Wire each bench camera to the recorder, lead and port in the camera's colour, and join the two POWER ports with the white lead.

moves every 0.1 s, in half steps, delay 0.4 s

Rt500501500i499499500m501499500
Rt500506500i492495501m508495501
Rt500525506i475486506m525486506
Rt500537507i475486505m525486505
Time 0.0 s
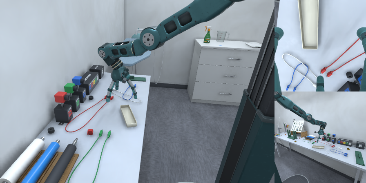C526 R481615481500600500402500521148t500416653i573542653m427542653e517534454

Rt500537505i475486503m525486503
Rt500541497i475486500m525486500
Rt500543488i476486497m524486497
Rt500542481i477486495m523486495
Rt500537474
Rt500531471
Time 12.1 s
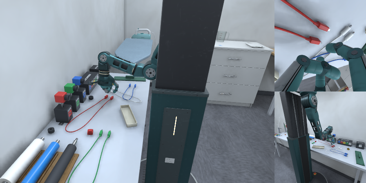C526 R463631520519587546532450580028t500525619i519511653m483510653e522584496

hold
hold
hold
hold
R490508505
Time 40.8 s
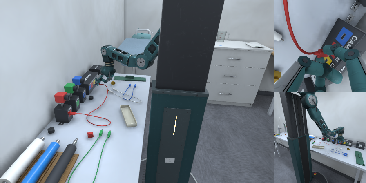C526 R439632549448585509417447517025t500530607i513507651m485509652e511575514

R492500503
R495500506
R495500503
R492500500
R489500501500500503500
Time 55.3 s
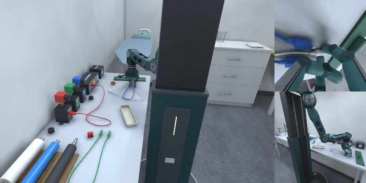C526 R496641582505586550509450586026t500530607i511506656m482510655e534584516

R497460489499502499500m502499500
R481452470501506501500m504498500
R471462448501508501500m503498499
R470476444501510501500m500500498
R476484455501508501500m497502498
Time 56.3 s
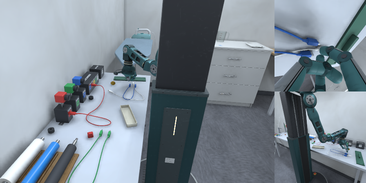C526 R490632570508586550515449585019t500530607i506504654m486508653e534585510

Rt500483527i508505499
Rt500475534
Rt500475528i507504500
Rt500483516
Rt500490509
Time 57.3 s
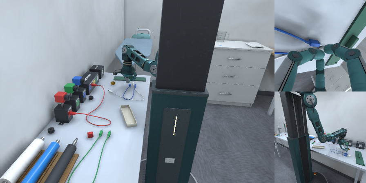C526 R490632570508586550516450585011t500498648i515509652m480512653e533585510

hold
R511504499t500499501
R521510500501496501500
R528518501500496500500
R526520501499496499500
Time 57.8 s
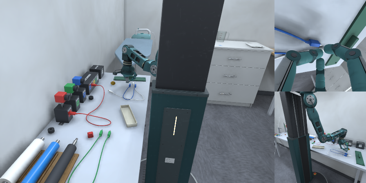C526 R490632570508586550516449585013t500496650i515509652m480512653e533585510

R516518501
R506516500
R500512500
R497510500
R497508500
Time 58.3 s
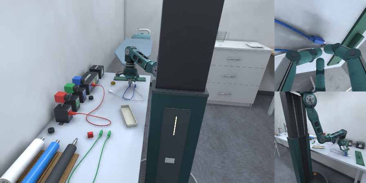C526 R495635570507586550513450585014t500495650i515509652m480512653e537587508

R497508500
R494506500
R492502500
R489502501i502501502
R487504502i503502502
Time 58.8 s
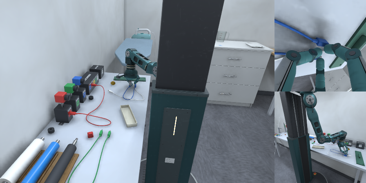C526 R495638570507586550513450586014t500495650i515509652m480512653e537587508

R487504502i504502503
R489504501
R487500502i500500501
R487500502t500500501i497498498
R487500502t500499501i494496496
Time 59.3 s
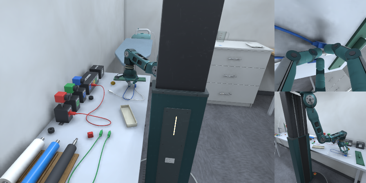C526 R492638571507586550513450585015t500495650i517510653m480512653e535586509

R487500502t500499502i496497497
R487498502t500498502i499499499
R487498502t500497501
Ri501501501
Rt500498499
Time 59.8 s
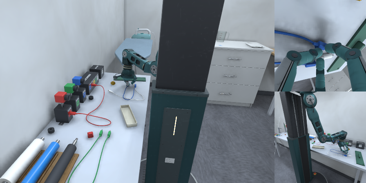C526 R489639571507586550513450585013t500496650i515508652m480512653e533585511

hold
Rt500500499
Rt500501499
R500500500500502500500t500502500
R496502502500512500500
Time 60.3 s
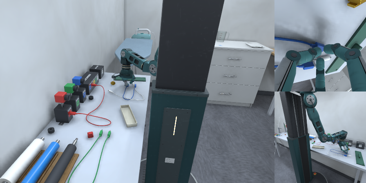C526 R487638571507586550513450585015t500494651i515509652m480512653e532585511

R493504502500518500500
R493510499500514500500
R496516496500506500500
R498518493t500497502
R498516493t500492505
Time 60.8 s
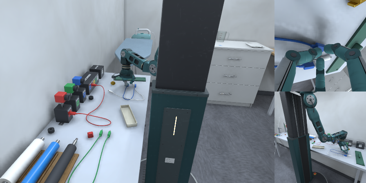C526 R487639572509586549517450585014t500495650i515509653m480512653e531584512

R500514494t500485508
Rt500477511
R501510499t500469513
Rt500464514
Rt500458514
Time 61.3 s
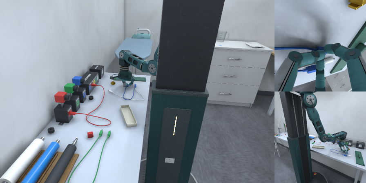C526 R486641571512586549521449583013t500503646i515509653m480512653e531584512

Rt500500499i499499500m506496500
Rt500515487
hold
hold
Ri498499500m504498499
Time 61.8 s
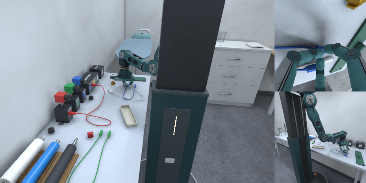C526 R486640571511586550522449583013t500497649i515509653m480512653e531584512

Ri497498499m506497498
Ri496497499m508496498
Ri494497498m508495497
Ri493496497m509495496
Ri492495495m509495495
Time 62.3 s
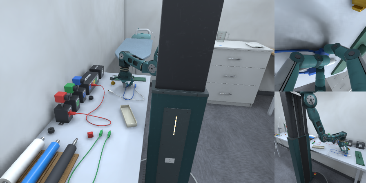C526 R486642570512586549521450584016t500513636i515509653m485509653e531584512

Ri491495494m510494494
hold
hold
Rt500513486i483490492m516491492
Rt500515483i481489489m519489488
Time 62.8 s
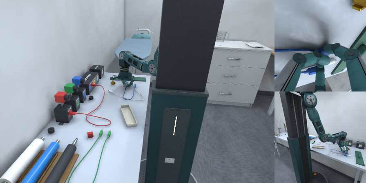C526 R486642570512586549521450584014t500513636i515508653m486508653e531584512

Rt500513484
Rt500506488
Rt500503490
Rt500502491
Rt500501493
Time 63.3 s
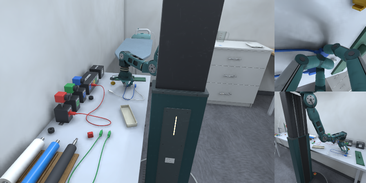C526 R486642570512586549521450584020t500523625i514508652m486508653e531584512

hold
hold
hold
R492472488
R483444477501498501500
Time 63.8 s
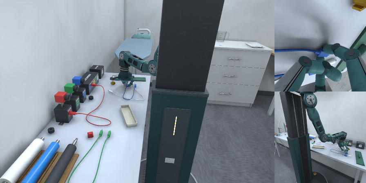C526 R486642570512586549521450584025t500530608i514508652m486508652e531584512

R475420467507490507500
R471418463513478512500
R468432464518460516500
R467452471519444514500
R468470479520434507500
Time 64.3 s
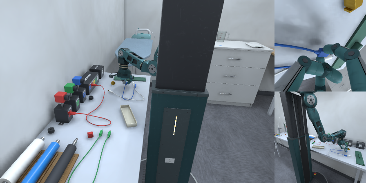C526 R483633567508586551520448583025t500530607i514508652m486508652e531585509

R466480484520430502500
R467486486518430498500
R468490488518430495500
R468492488517432493500
R468494485516432491500
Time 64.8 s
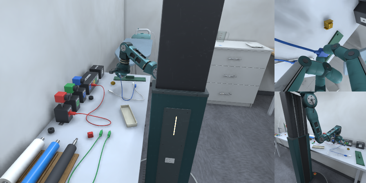C526 R474620560473576559486436576025t500530607i514508652m486508652e537587502

R466492481516430491500
R466492472516430491500
R461492457515430489500
R457492440514434491500
R457492419510446495500
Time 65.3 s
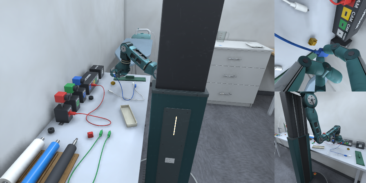C526 R464618556445571545444429543024t500530607i514508652m486508652e537588502

R460494400504462501500
R467496387499480504500
R469500387493492505500
R460512400490498499500
R447526424490498494500
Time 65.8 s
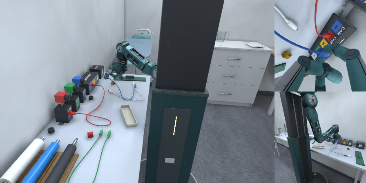C526 R454616538432571520428430503025t500530607i514508652m486508652e535588500

R445532459492500488500
R454532488494500486500
R475520501497500489500
hold
R501498501
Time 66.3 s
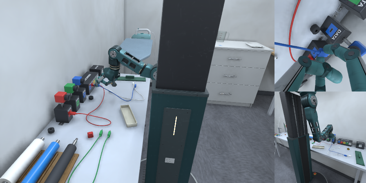C526 R443620516434573514426433505025t500530607i514508652m486508652e529586496

hold
R500500500
hold
R499504499499498499500
R494514492497498495500
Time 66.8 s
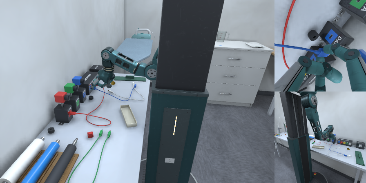C526 R439623516437577513423436506025t500530607i514508652m486508652e524585497

R488526487494500489500
R482536481491500484500
R479536481490498481500
R478528486494498486500
R480518493497500492500
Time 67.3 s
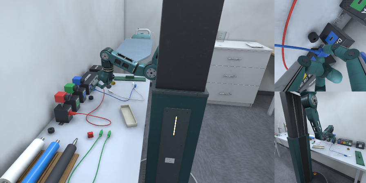C526 R438626515440579510421439506024t500530607i514508652m486508652e522584497

R484508497
R489502501499500499500
R490500502
R489500503
R493502505
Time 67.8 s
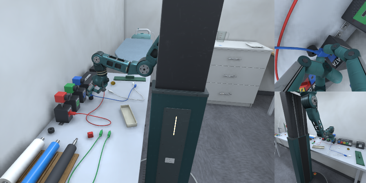C526 R433632512449586506415448509025t500530607i514508652m486508652e513580498

R495500506
R493498502
R490498499
R489500501500500503500
R487502502
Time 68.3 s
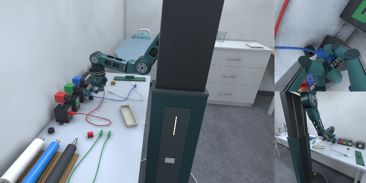C526 R432633512449586505415449509024t500530607i514508652m486508652e511578499

R487502502500500506500
R486502501
R485502502502500507500
R483500501500500503500
R482496502500500494500
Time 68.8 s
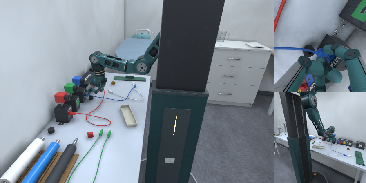C526 R431633512448585505415448509024t500530607i514508652m486508652e510578499

R480494501498500487500
R480496501499500489500
R483500501501500499500
R486506501502500515500
R487508502503500524500
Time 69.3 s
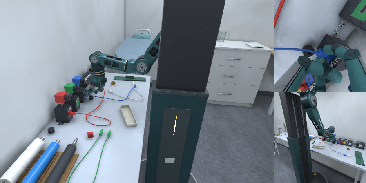C526 R430632512449586505414449509024t500530607i513508652m486508652e510578499

hold
R483500501500500503500
R480496501499500489500
R480496501499500486500
R482500502500500500500
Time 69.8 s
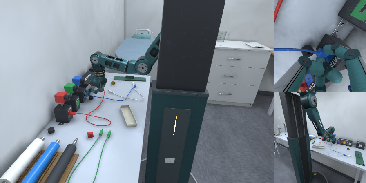C526 R430633512445583506417444509024t500530607i514508652m486508652e512579498

R485504502501500514500
R485504502501500511500
R483500501500500503500
R483498501500500497500
hold
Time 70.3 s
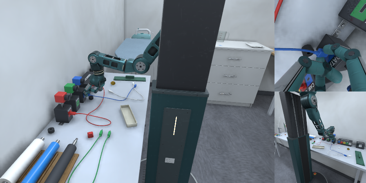C526 R430633512447585506416447509024t500530607i513508651m486508652e510578499

hold
hold
R485502502
R485502502500498503500
R485502502500500506500
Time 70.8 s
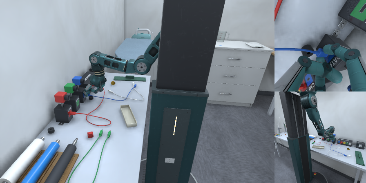C526 R430633512448585506415448509024t500530607i513508651m486508652e509578499

hold
R483500501500500497500
R480496501499500489500
R480496501499500489500
hold
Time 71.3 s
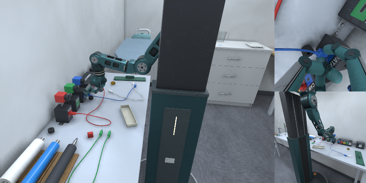C526 R430633512447584506416446509024t500530607i513508651m486508652e510578499

R483504501501500511500
R485508502503500524500
hold
R482502502502498507500
R480498501500500492500
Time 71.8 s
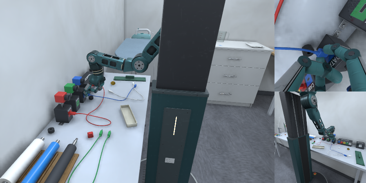C526 R430632512451587506414451509024t500530607i513508651m486508651e507576499

R479496503498500485500
R480498501498500496500
R483502501502500513500
R485504502502500513500
R482500502500500503500
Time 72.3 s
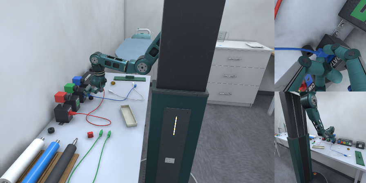C526 R430633512450586506414450509024t500530607i513508651m486508651e508577499

hold
hold
hold
hold
hold
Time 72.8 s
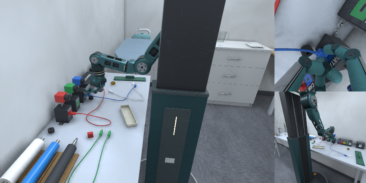C526 R429633512447585506416447509024t500530607i513508651m486508651e509577499

R492502500
R497502500
R503502500
R507502498
R508502500
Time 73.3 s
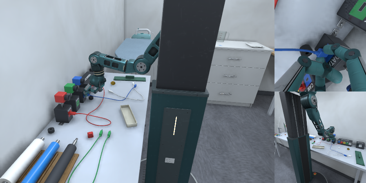C526 R429633512447585506416447509024t500530607i514508651m486508652e509577499

hold
hold
hold
Ri500500498m501500498
Ri510506500m490506500
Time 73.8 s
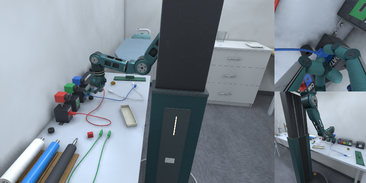C526 R430633512446584506416446509025t500530607i514508652m486508652e511578498

Ri510506498m490506498
Ri511506498m489506498
Ri502501501m498501501
Ri497498502m503498502
Rm505497502
Ri495497501m505497501
hold
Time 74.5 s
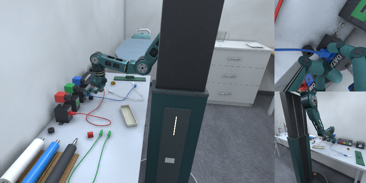C526 R431633512447584506416446509040t500530607i524514650m476514650e511579498

hold
hold
R518482498502500504500
R542464495502500510500
R569452495504500520500
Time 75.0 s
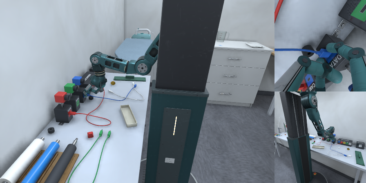C526 R430633512447584506416446509033t500530607i519511653m481511653e511579498

R582450504504506528500
R584456535503524527500
R573466568498544520500
R557480596495556512500
R543496608493560505500
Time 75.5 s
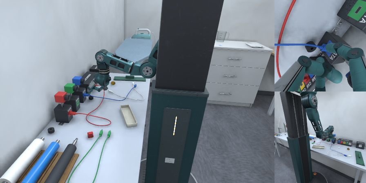C526 R437627512441580507420441508032t500530607i519511653m482511653e521583497

R534522606493552493500
R529542593491540486500
R522552568492522482500
R514548542492508482500
R505530518495500488500
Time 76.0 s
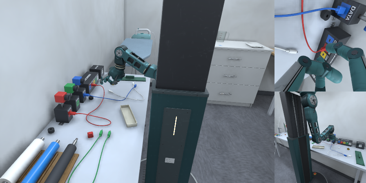C526 R455620533438572532439430538032t500530607i519511653m482511653e537588498

R503512505
hold
hold
R503514497497502495500
R504530496495504488500
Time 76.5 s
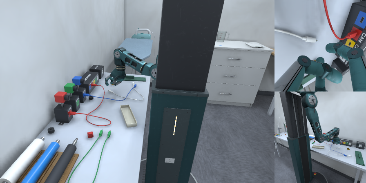C526 R460630545452581534437441551032t500530607i519511653m482511653e533587502

R502542494494502486500
R501542496495502488500
R501534499497502492500
R500524500
R501516499
